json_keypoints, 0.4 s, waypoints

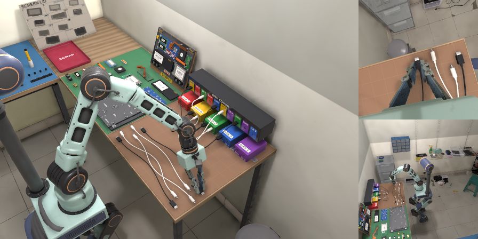R 447 -235 24, 0 -34 -94, -100 0 0, 16. Base. Camera -32 -771 1082, 42 59 -69, 80 -59 -1
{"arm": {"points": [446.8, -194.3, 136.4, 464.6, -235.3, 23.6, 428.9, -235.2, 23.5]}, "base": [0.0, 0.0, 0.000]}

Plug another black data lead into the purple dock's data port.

{"arm": {"points": [463.4, -190.8, 188.5, 486.7, -226.1, 75.7, 467.9, -232.8, 75.7]}}
